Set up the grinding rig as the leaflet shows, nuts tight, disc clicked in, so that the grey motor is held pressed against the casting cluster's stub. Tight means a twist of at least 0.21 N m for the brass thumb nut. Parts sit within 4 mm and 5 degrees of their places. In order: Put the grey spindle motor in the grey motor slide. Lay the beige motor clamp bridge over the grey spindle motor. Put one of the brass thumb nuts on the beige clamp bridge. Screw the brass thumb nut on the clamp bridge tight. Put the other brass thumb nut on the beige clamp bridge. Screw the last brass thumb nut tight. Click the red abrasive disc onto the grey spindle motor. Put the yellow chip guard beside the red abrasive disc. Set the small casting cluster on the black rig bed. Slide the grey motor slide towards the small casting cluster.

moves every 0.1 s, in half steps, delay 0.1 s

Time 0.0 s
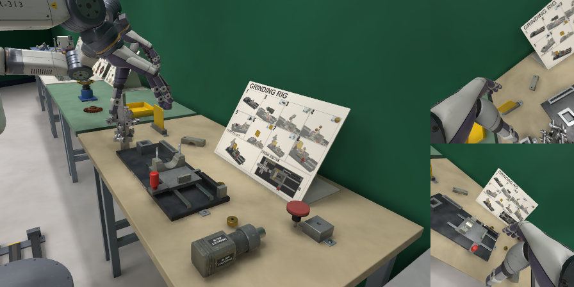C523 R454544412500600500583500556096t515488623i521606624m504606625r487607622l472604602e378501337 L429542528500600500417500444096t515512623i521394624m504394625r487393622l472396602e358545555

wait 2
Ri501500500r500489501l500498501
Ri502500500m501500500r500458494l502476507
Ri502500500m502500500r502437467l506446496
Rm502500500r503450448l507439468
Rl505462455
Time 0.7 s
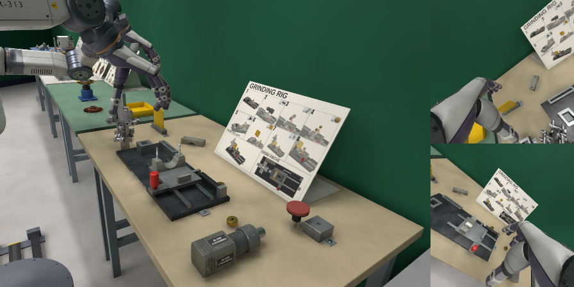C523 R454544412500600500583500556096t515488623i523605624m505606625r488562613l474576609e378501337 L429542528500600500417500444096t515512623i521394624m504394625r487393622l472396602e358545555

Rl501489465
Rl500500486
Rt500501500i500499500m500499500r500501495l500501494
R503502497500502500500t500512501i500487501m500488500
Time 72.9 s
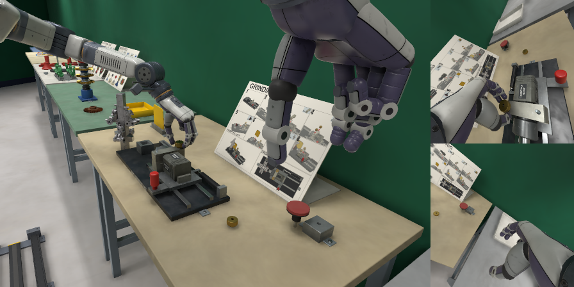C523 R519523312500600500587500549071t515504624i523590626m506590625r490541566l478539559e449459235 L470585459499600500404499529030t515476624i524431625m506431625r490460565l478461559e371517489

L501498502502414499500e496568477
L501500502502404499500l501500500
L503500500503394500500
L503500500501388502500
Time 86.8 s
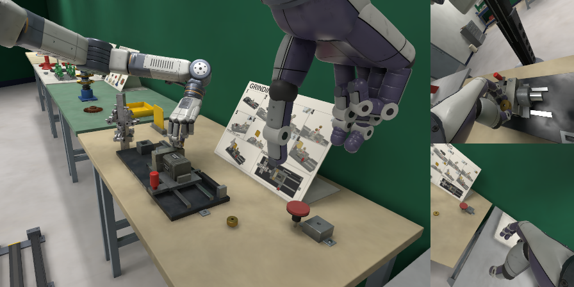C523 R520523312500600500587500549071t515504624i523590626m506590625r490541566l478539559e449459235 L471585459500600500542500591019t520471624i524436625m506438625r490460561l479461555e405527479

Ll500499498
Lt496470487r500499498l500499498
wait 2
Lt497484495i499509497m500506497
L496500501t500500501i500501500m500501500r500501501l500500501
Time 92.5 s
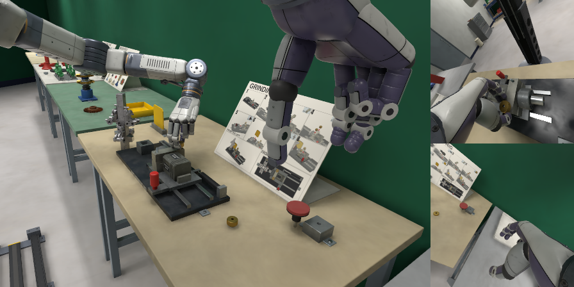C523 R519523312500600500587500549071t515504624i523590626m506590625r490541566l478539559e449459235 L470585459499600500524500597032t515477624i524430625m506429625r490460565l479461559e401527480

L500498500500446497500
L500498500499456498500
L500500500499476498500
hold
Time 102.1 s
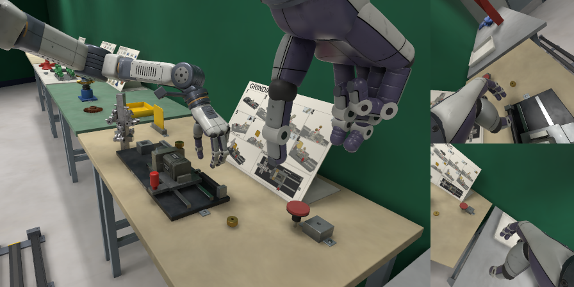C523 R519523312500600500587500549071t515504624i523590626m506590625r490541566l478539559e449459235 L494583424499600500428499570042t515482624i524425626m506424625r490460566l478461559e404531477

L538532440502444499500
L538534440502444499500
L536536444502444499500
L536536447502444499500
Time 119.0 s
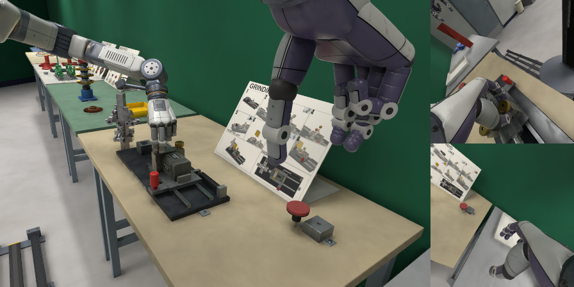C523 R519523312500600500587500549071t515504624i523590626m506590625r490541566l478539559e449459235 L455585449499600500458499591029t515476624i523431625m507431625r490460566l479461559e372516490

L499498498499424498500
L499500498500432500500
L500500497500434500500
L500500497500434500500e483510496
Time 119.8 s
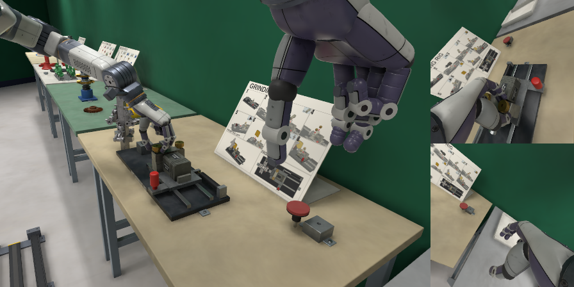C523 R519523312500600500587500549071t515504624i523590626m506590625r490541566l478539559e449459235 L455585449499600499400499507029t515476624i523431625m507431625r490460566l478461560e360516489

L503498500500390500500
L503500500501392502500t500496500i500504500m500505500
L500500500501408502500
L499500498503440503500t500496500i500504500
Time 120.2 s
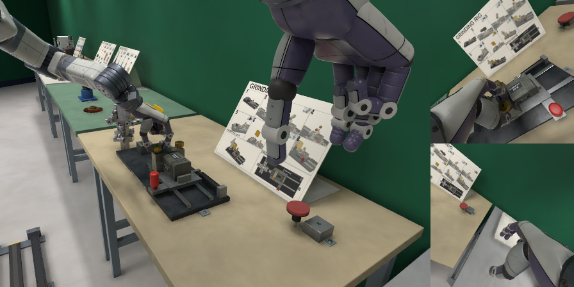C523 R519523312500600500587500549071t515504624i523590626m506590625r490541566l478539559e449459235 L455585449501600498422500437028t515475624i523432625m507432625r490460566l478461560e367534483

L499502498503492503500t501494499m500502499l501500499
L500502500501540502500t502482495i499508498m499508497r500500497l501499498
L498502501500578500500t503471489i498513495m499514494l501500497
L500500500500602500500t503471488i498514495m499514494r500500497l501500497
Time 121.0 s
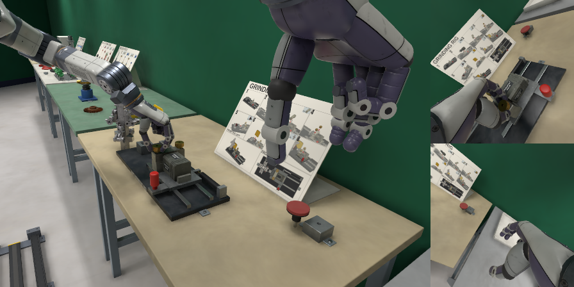C523 R519523313500600500587500549071t515504624i523590626m506590625r490541566l478539559e449459235 L455585449499600500400499493019t516470624i524436625m506436625r490460561l479461555e360520488

L498500501499568498500t500481494i499508498m500509497l500500498e508466509
L500500500499568498500t500484495i499507498m500508497r500499497l500499498
L501500502500568500500t500489497i499505498m500506498l500499498
L501500502500570500500t500492498i499504499m500505498
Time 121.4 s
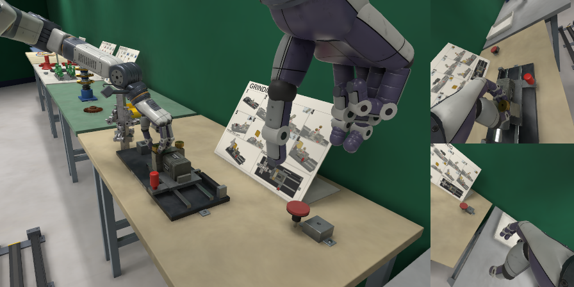C523 R519523312500600500587500549071t515504624i523590626m506590625r490541566l478539559e449459235 L455585449500600500411500545020t515471624i524436625m506435625r490460558l479460553e362511490

L500500500500576500500t499491498m500506498r500499499l500499499
L502500499499588498500t499487496i499507498m500507497
L502500499497600500500t500483495i499509498m500509497r499498499
L502500499500610500500t500482495l500499500
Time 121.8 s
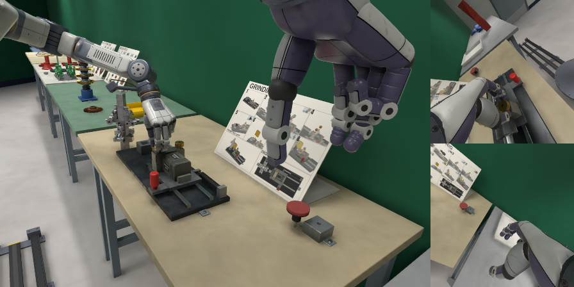C523 R519523312500600500587500549071t515504624i523590626m506590625r490541566l478539559e449459235 L455585449500600500447500585021t515472624i524436625m506435625r490459557l478459551e369515490

L502500499500612500500
L502500499500612500500t500483495i499507498e598524478
L502500499500614500500t500485496i499506498m499507497
L502500499503616500500t500487497i499504499m500506498e595500475
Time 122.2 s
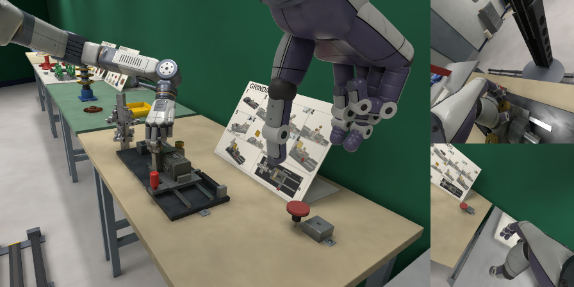C523 R519523313500600499587500549071t515504624i523590626m506590625r490541566l478539559e449459235 L455585449501600499522501598020t515472624i524437625m507436625r490457556l478458551e386522487

L500500497503608500500t500492498i499503499m500504499
L500500497501588502500t500498500i500501500m500501500
L502500499501554502500t499501500i500499500m500498500
L500500500503506500500t499503500i500497500m500496500
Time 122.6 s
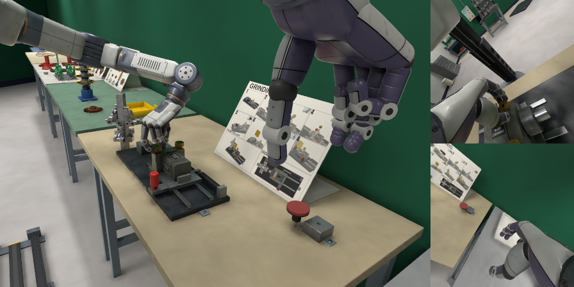C523 R519523312500600499587500549071t515504624i523590626m506590625r490541566l478539559e449459235 L455585449500600498582501557022t517473625i524436625m506436625r490457556l478458551e402523482

L500500500503458500500t499503500i500496500m500496500
L498500501501420502500
L498502501500398500500t500501500i500498500m500498500r500501502l500501501e427492526
L498502501500388500500r501503503l501502505
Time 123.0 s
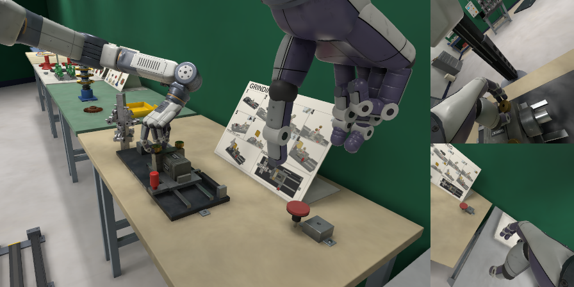C523 R519523312500600500587500549071t515504624i523590626m506590625r490541566l478539559e449459235 L455585449500600499568500573029t516476625i524432626m506432625r490457556l478458551e399523483

L498500501500386500500r500502506l500501503
L498500501500386500500r500501504l501501505
L500498500500388500500t499500500r500500503l501501504
L500498500499392498500r500500502e417460514
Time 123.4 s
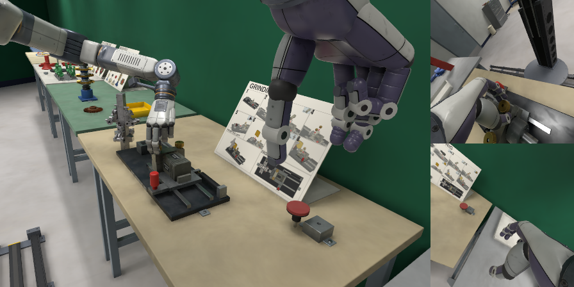C523 R519523313500600500587500549071t515504624i523590626m506590625r490541566l478539559e449459235 L455585449499600500495500600030t516476625i524431626m506430625r490460561l478460555e380520488

L500500500499396498500r500500502l500500502
L497500500500410500500r500500502l500500501
L497500497500426500500r500500502l500500501
L500498497500434497500r500500502
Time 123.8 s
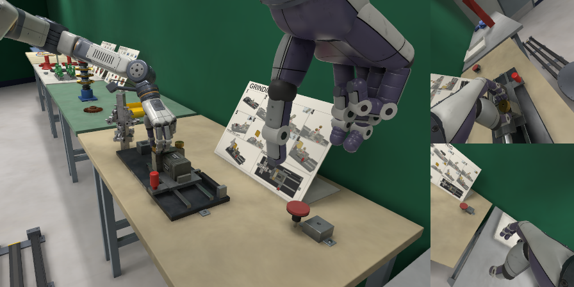C523 R519523312500600500587500549071t515504624i523590626m506590625r490541566l478539559e449459235 L455585449499600500430499571030t515476625i524431626m506430625r490460564l478461559e366513490

L500500500502434499500
L499500498500432500500e480512496
L502500499500432500500e485530492
L502500499500426500500e488552486
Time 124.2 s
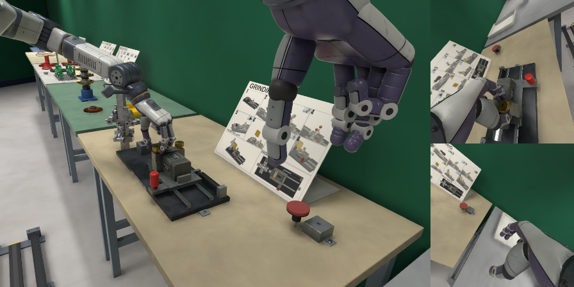C523 R519523312500600500587500549071t515504624i523590626m506590625r490541566l478539559e449459235 L455585449499600500405499530030t515476625i524431626m506430625r490460566l478461559e361512490

L503500500500408500500
L501500502500392500500e523592472
L501498502502386499500
L500500500503394500500t500494500i500505500m500505500
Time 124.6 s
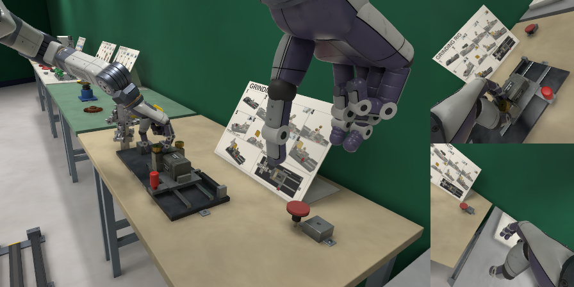C523 R519523312500600500587500549071t515504624i523590626m506590625r490541566l478539559e449459235 L455585449500600498405499468030t515476625i524431626m506430625r490460566l478461559e362525486

L502500499501412502500
L502500499503440503500t500497500i499502500m500501500
L500500500503470503500t502489497i499505498m500504498r500500499l501500499
Lt503482494i499508497m500508496r500500497l501500497e513504497
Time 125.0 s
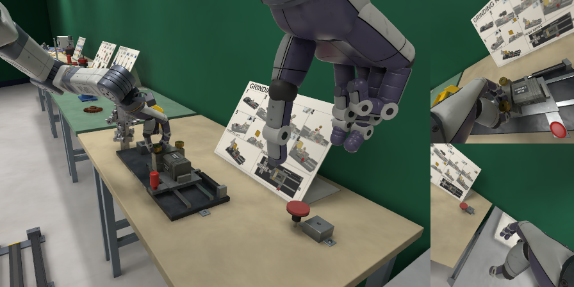C523 R519523312500600500587500549071t515504624i523590626m506590625r490541566l478539559e449459235 L455585449501600499442500419024t514473625i524435626m506434626r490460566l478461559e372543478

Lt503481494m499509497
L500500500t502485496m499506498r500500497l501500497
L500500500500502500500t502481494i498509498m499508497r500500497l500500498
L500500500500520500500t502479493i498510497m500508497l500500498
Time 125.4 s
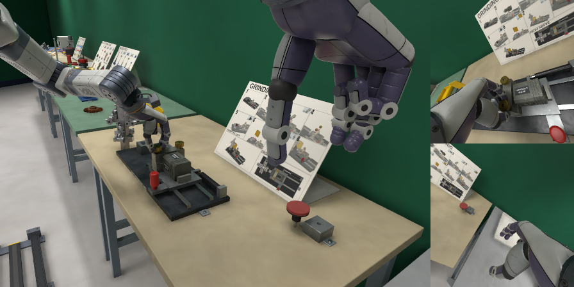C523 R519523312500600500587500549071t515504624i523590626m506590625r490541566l478539559e449459235 L455585449500600500445500417020t515471624i524436625m506435625r490460563l479461556e373543477

L500500500498542501500m500509497r500500497l500500498
L501500502498572501500l500499498
L500500500500598500500r500499497l500499498
L500500500499608498500
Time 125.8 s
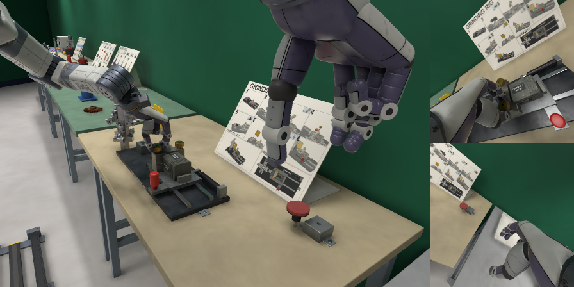C523 R519523312500600500587500549071t515504624i523590626m506590625r490541566l478539559e449459235 L455585449499600499423499436020t515471624i524436625m506436625r490460559l479460554e368536482

L500502500497608500500t502482495i498508498m500507498l500499498e462402533
L500500500499598498500m500506498r500499499e483414526
L500500500497580497500t501483495e499438517
L500500500499572498500t501485496i499508498r499499499l500499499
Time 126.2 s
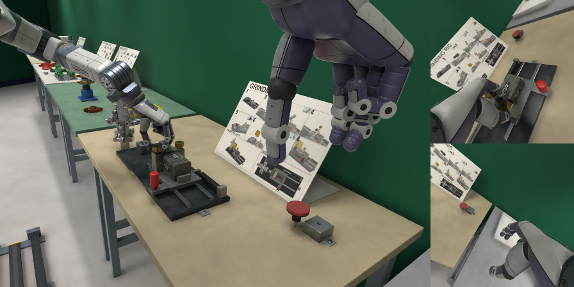C523 R519523313500600500587500549071t515504624i523590626m506590625r490541566l478539559e449459235 L455585449499600500400499505020t515471624i523436625m506435625r490459557l478459552e360517488

L500500500499568498500t501486496i499507498m501505498r499499499
L500502500499568498500
L500502500500568500500t500487496i499506498r500498499
L502500499500572500500
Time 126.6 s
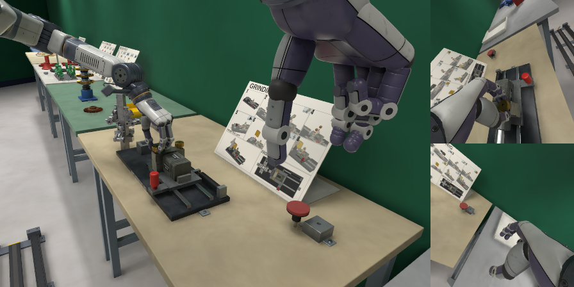C523 R519523312500600500587500549071t515504624i523590626m506590625r490541566l478539559e449459235 L455585449500600500415500552021t515471624i524435625m506435625r490458556l478458551e362513490

L502500499498584501500e548524498
L502500499497598500500t501484495i499508498m500506498
L502500499499606498500t501482495i499509498m500507498
L500500497500612500500t501481494
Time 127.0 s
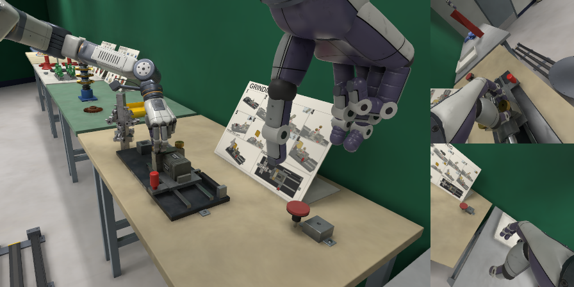C523 R519523313500600500587500549071t515504624i523590626m506590625r490541566l478539559e449459235 L455585449500600499458500591021t515471624i524436625m506435625r490457556l478458551e371518489

L500500497500614500500e599526480
L500500497500614500500t501483495i498508498
L500500497503614500500t501485496i499506498m500505498e595504475
L500500497503612500500t500489497i499505498m500504498
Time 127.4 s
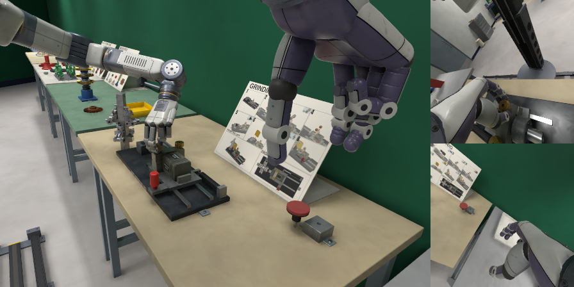C523 R519523313500600499587500549071t515504624i523590626m506590625r490541566l478539559e449459235 L455585449501600498536501593020t515471624i524436625m506435625r490457556l478458551e390523486

L499500498503594500500t500495499i500502500m500501500
L499500498501568502500t500501500i500499500m500499500e546490486
L499500498501520502500t499503500i500497500m500497500e521478500
L500500500503470500500t499503500i500496500m500496500
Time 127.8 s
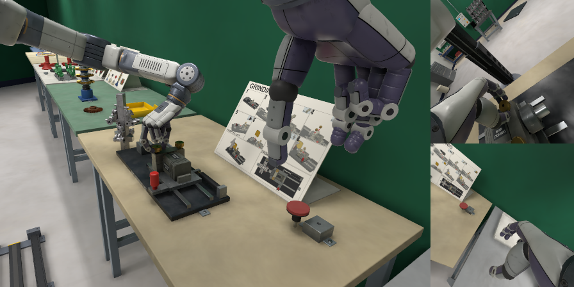C523 R519524312500600500587500549071t515504624i523590626m506590625r490541566l478539559e449459235 L455585449500600498586501551023t516473625i524435626m506435625r490457556l478458551e403523481

L498500501503428500500
L498500501500402500500i500498500r500501501l500501501
L497502503500390500500m500499500r500501502l501503503
L498500501500388500500r500502506l501503506
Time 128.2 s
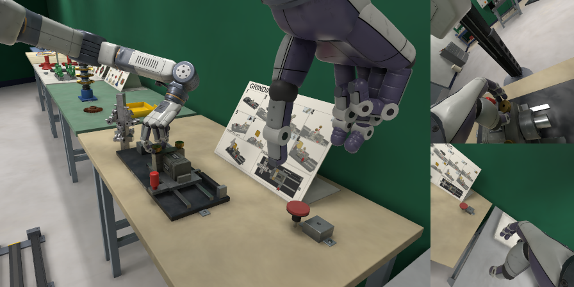C523 R519523312500600500587500549071t515504624i523590626m506590625r490541566l478539559e449459235 L455585449500600500557500582029t515476625i524431625m506431625r490457556l478458551e396521485

L500500500500386500500r500501504l501501504
L500498500500386500500r500501506l500500502
L498500501499390498500i499500500r500501505l500500502
L498500501499394498500r500502503
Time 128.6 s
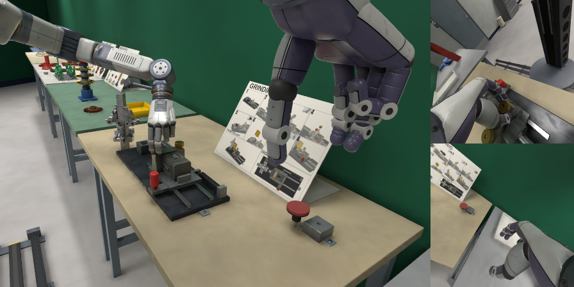C523 R519523312500600500587500549071t515504624i523590626m506590625r490541566l478539559e449459235 L455585449499600500481500598030t515476625i524431625m506431625r490459562l478461556e377518489

L498500501500406500500r500500502
L499498498502420499500r500500501l501500502
L500500497502430499500
L500500497499434498500
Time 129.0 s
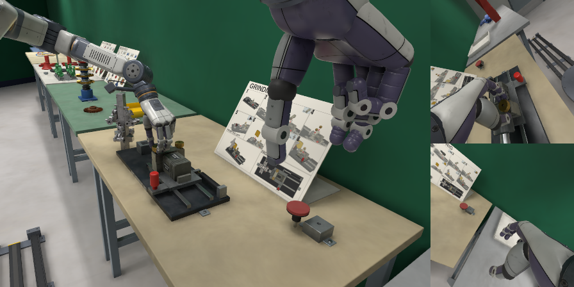C523 R519523312500600500587500549071t515504624i523590626m506590625r490541566l478539559e449459235 L455585449499600500424499565030t515476625i523431625m506431625r490460565l478461558e365512490

L500500497499434498500l500500501
L500500500500432500500e486520493
L502500499500430500500e488540489
L500500500500416500500
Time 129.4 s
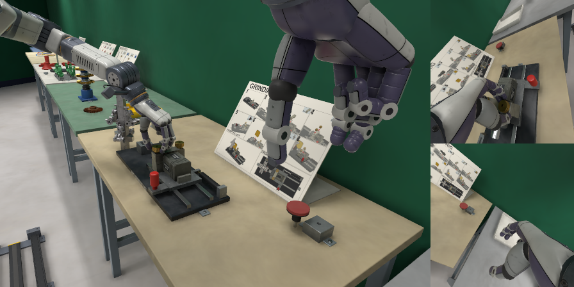C523 R519523312500600500587500549071t515504624i523590626m506590625r490541566l478539559e449459235 L455585449499600499403500522030t515476625i523431625m506431625r490460566l479461559e361513490

L501498502502400499500
L504498502503390500500
L503500500501390502500t500494500i500505500m500505500
L500500500501406502500
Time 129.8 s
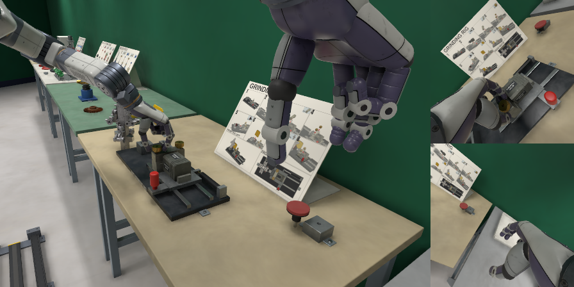C523 R519523312500600500587500549071t515504624i523590626m506590625r490541566l478539559e449459235 L455585449500600499410500457030t515476625i523431625m506431625r490460566l479461560e364526486

L500500500501432502500t500498500i500501500m500501500
L500500500501480502500t501492498i500503499m500503499r500500499l500500499
L500502500501528502500t503482495i499507498m499508497r500500497l501500497
L498502501501572502500t504475491i499511496m499512495
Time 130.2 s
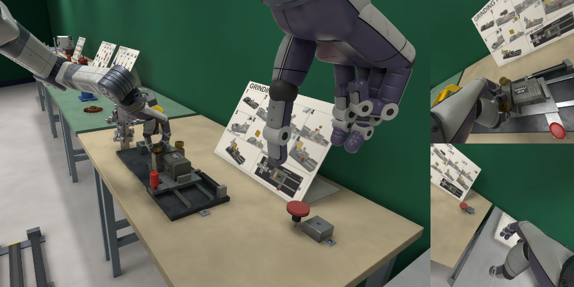C523 R520523312500600500587500549071t515504624i523590626m506590625r490541566l478539559e449459235 L455585449501600499439500421023t514472625i523434625m506433625r490460566l479461559e372538480

L498500501501598502500r500500497l501499497
L500500500500608500500t501476492i499511497m500510496r500500497l501500498
L500500500499608498500t500476492i498512497m500511496l500500498
L500500500499596498500r500500497l500500498e483426520
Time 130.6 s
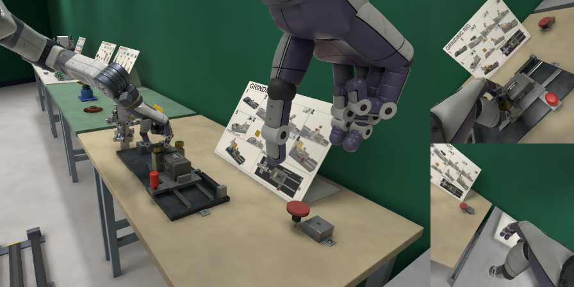C523 R519523313500600500587500549071t515504624i523590626m506590625r490541566l478539559e449459235 L455585449499600500404499471019t517470624i524435625m505435625r490460562l479460556e362524487

L500500500499580498500t499479493i498510497m500510497l500500498e503440516
L501500502499570498500t499482494i499509497m500508497r500499497l500499498
L501500502497568500500t499484495i499508498m501507497l500499498
L501500502499566498500t499486496i499507499r500499498
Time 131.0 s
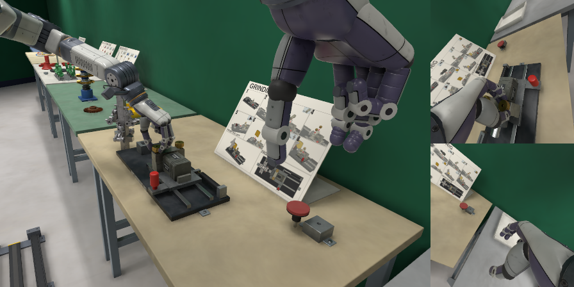C523 R519523312500600500587500549071t515504624i523590626m506590625r490541566l478539559e449459235 L455585449500600500405500531020t515470624i523436625m505435625r490460559l479460553e361512490

L503500500499568498500t499487496i499506498m500506497r500499498l500499499
L503500500500572500500t499487496i499506498m500506498l500499499
L502500499500584500500t499489497i499505499m500505499r499499499
L502500499500598500500t499486496i499506498m500506498r499498499
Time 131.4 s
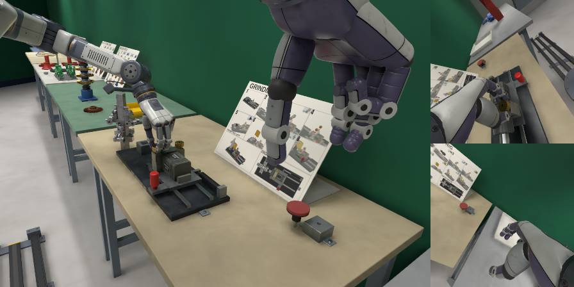C523 R519523312500600500587500549071t515504624i523590626m506590625r490541566l478539559e449459235 L455585449500600500430500572020t515471624i524436625m506435625r490459556l478459551e365513490

L502500499499606498500t499484495i499507498m500507497e579534490
L502500499500610500500t499486496i499506498m500506498
L502500499500614500500
L500500497501616502500e601518476
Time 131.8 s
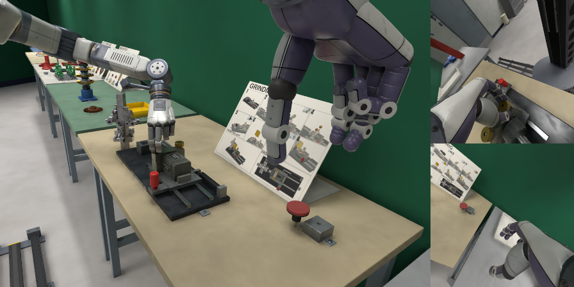C523 R519523313500600499587500549071t515504624i523590626m506590625r490541566l478539559e449459235 L455585449501600499496501600020t515471624i524436625m506435625r490457556l478458551e380520488

L500500497501614502500e598502475
L500500497501612502500t499488497i499505499m500505498
L500498497501596502500t500495499i500502500m500502500
L500498497501572502500t500501500i500499500m500499500
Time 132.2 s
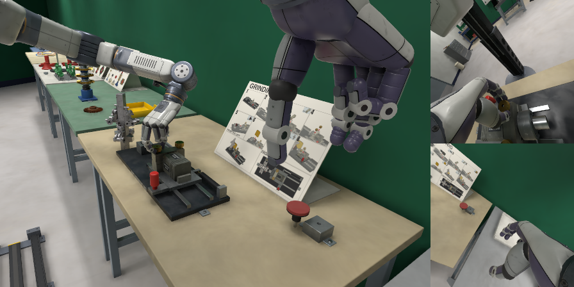C523 R519523313500600499587500549071t515504624i523590626m506590625r490541566l478539559e449459235 L455585449501600499569500572021t515471624i524436625m506435625r490457556l478458551e398522484

L500500497503542500500t499503500i500497500m500497500
Lt499503500i500496500m500496500
Lm500497500
L498500501501500502500i500499500
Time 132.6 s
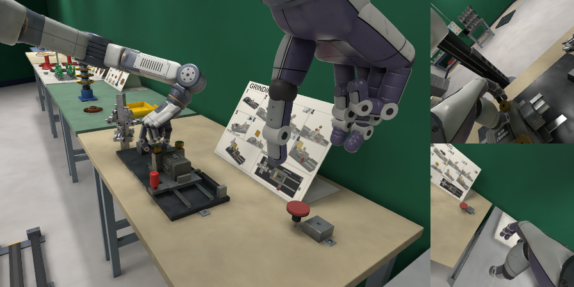C523 R519523312500600500587500549071t515504624i523590626m506590625r490541566l478539559e449459235 L455585449501600499589500545027t515475625i524433625m506432625r490457556l478458551e405522481

Lr500501502l500501501
L500500500500490500500r501503503l501503503
L500500500500468500500r500502506l501502505
L500500500500440500500i500499500r500501504e466494516
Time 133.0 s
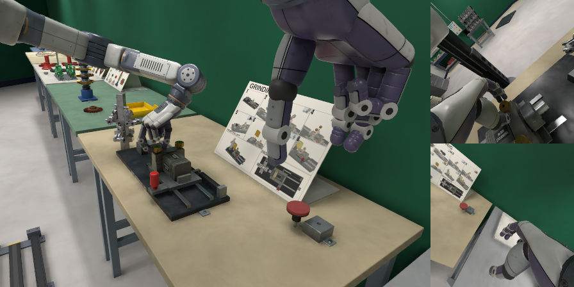C523 R519523312500600500587500549071t515504624i523590626m506590625r490541566l478539559e449459235 L455585449500600499588500547029t515475625i524432625m506431625r490459557l478460552e404522481

L498500501500412500500
L498500501500394500500r500500502l500500502
L498500501500388500500
L500500500500388500500r500500502l500500502e408480525
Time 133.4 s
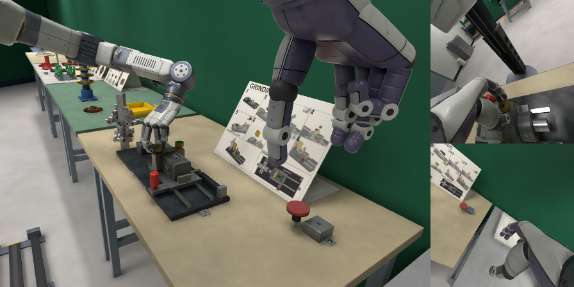C523 R519523312500600500587500549071t515504624i523590626m506590625r490541566l478539559e449459235 L455585449500600500549500587029t515475625i524431625m506431625r490459562l479461556e394522485

L500500500499386498500r500500502
L500500500499388498500r500500502l501500502
L498498501499392498500r500500502
L498498501499400498500
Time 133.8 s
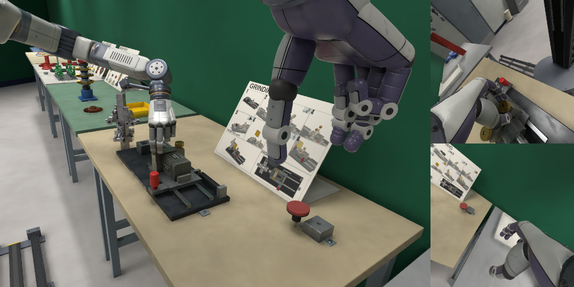C523 R519523312500600500587500549071t515504624i523590626m506590625r490541566l478539559e449459235 L455585449499600500471500596029t515475625i524431625m506431625r490460564l479461559e375517489

L499500498499414498500
L500500497500426500500
L500500497500434500500
L499500498500434500500
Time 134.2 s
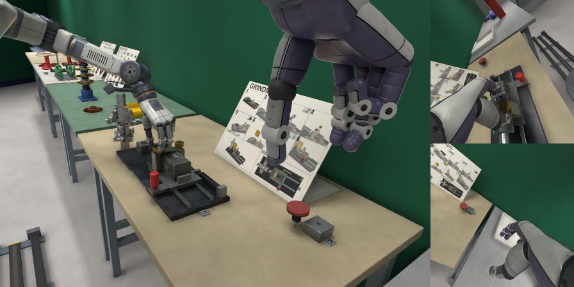C523 R519523312500600500587500549071t515504624i523590626m506590625r490541566l478539559e449459235 L455585449499600500420499560029t515475625i524431625m506431625r490460566l479461560e364512490

L499500498499432498500e482512495
L500498500499430498500e486530491
L499500498500422500500e492554485
L503500500501408502500
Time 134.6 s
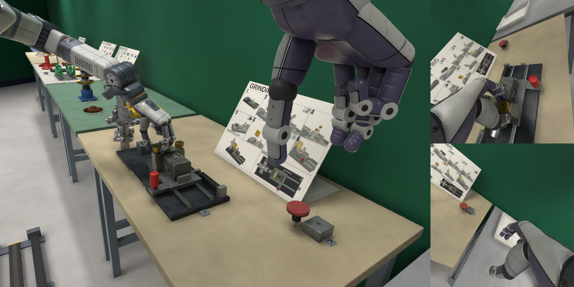C523 R519523312500600500587500549071t515504624i523590626m506590625r490541566l478539559e449459235 L455585449500600499401500516029t515475625i524431625m506431625r490460566l479461560e360513489

L503500500503396500500
L504498502503388500500
L501498502500396500500t500495500i500505500m500505500
L500500500501416502500
